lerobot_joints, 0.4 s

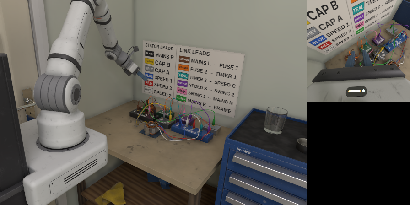R joints -25 36 104 -81 40 124, 684 131 233, 64 -40 -66, -54 -84 -1, 23. Torso joints 602. Base. Camera -376 -642 602, 78 52 -36, 56 -82 3
{"j1.pos": -24.6, "j2.pos": 36.2, "j3.pos": 104.5, "j4.pos": -81.0, "j5.pos": 39.6, "j6.pos": 124.5, "grip.pos": 21, "t1.pos": 602.1, "forward.pos": 0.0, "left.pos": 0.0, "turn_left.pos": 0.0}

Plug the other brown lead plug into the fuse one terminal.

{"j1.pos": -16.1, "j2.pos": 31.0, "j3.pos": 110.7, "j4.pos": -83.2, "j5.pos": 38.4, "j6.pos": 125.8, "grip.pos": 21, "t1.pos": 602.1, "forward.pos": 0.1, "left.pos": 0.0, "turn_left.pos": 0.0}
